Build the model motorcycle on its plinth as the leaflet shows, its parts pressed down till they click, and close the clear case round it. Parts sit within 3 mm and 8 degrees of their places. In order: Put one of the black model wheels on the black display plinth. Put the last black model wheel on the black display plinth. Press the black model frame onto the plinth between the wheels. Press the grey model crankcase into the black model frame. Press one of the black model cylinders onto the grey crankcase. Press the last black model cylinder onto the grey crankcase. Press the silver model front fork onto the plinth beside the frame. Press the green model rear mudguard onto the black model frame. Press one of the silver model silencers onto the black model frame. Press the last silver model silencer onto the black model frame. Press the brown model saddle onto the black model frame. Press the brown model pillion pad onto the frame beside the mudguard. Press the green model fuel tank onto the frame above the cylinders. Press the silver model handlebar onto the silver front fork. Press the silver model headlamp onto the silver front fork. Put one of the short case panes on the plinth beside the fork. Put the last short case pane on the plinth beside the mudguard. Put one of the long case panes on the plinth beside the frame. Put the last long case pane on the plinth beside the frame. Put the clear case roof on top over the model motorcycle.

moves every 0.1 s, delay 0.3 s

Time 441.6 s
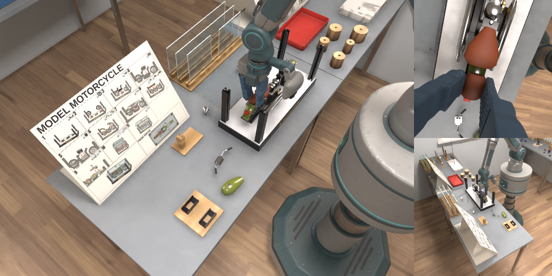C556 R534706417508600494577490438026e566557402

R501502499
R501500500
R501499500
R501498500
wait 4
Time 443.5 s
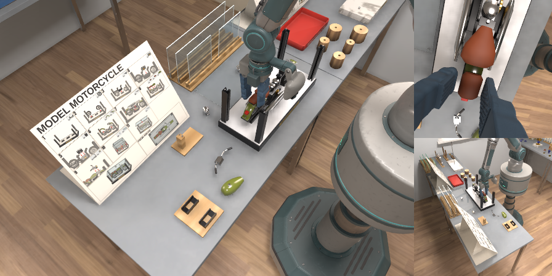C556 R535706417508600494577490438037e566556402

R494461486501523500500
R490472480501534500500
R487481477501540500500
R487485477501541501500
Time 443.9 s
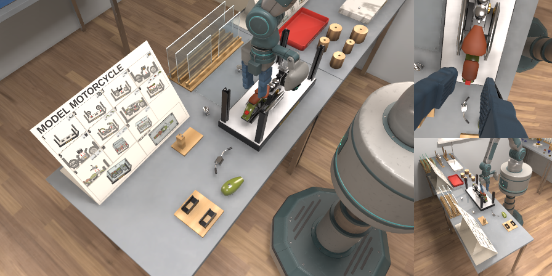C556 R534691414506600494569492428040e575548396

R488489476501541501500
R488492476500541501500
R488496476500542500500
R488497477501542500500
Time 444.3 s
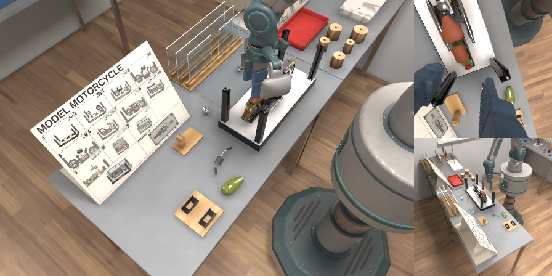C556 R529683405501600494517494402055e580543388

R488499477501541500500
R489500476501541500500
R489504476501542500500
R489509477501542500500
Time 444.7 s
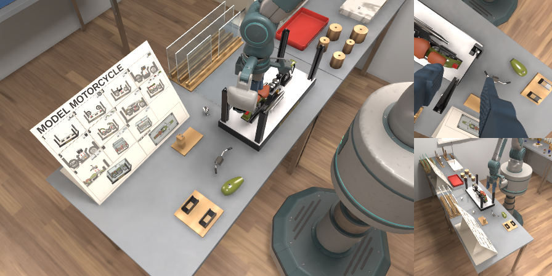C556 R523682394498600496456495410055e580542383

R489517477500542500500
R489524477500542500500
R489529477500541500500
R489530477500541500500
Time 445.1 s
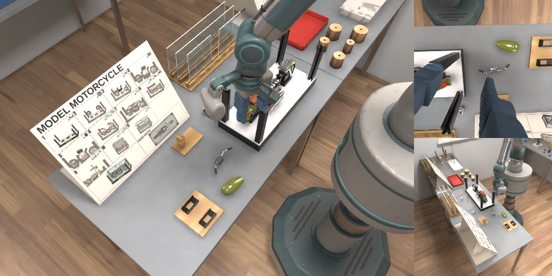C556 R518685384497600499412497453055e576544377

R490527476500542499500
R490524476500541499500
R490528478500539500500
R491534481500535500500
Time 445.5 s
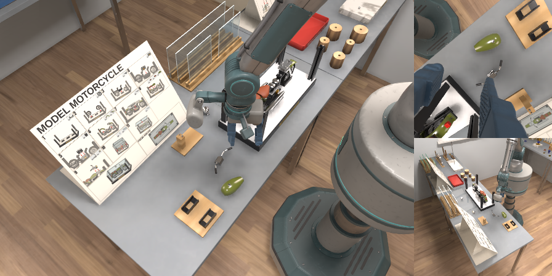C556 R512698374498600500401498513055e564551372

R494541486499525500500
R497544492499514501500
R500539497500506501500
R502528499500502501500
